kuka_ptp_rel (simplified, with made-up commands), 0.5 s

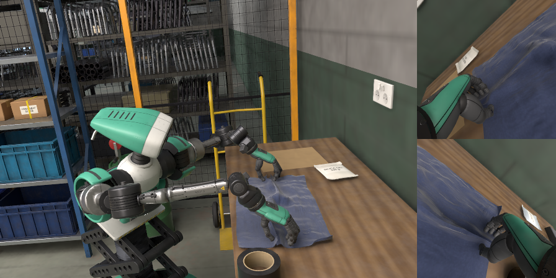R joints 131 15 -102 57 104 -56 8, 741 -2 14, 1 1 -100, 82 57 2, 33, tips 16 30 122, 21 75 125, 4 79 124, -13 77 121, -28 80 109. L joints 117 83 -72 129 67 -99 73, 505 342 14, 1 1 -100, -83 -56 -2, 30, tips 16 -30 122, 21 -74 124, 4 -76 124, -13 -79 122, -28 -81 109. Torso joints 66. Camera 1200 -800 642, -62 72 -31, 77 63 -10

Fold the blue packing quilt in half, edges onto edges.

R: PTP_REL {A1 -0.08, A2 -0.12, A3 0.03, A4 -0.22, A5 0.03, A6 -0.03, A7 -0.12}
R: GRIP(67.3)
R: SET_thumb({thumb_x -1.0, thumb_y -23.3, thumb_z 1.0})
R: SET_index({index_x 0.0, index_y 13.0, index_z 1.1})
R: SET_middle({middle_x 0.0, middle_y 8.7, middle_z 1.4})
R: SET_ring({ring_x 0.0, ring_y 8.7, ring_z 0.1})
R: SET_little({little_x 0.0, little_y 7.4, little_z 0.0})
L: PTP_REL {A1 -0.05, A2 0.05, A3 -0.04, A4 -0.04, A5 -0.03, A6 0.08, A7 -0.05}
L: GRIP(68.1)
L: SET_thumb({thumb_x -1.1, thumb_y 24.5, thumb_z 1.1})
L: SET_index({index_x 1.1, index_y -16.4, index_z 1.0})
L: SET_middle({middle_x 0.0, middle_y -12.6, middle_z 0.6})
L: SET_ring({ring_x 0.0, ring_y -7.4, ring_z 0.0})
L: SET_little({little_x 0.3, little_y -5.8, little_z 0.3})
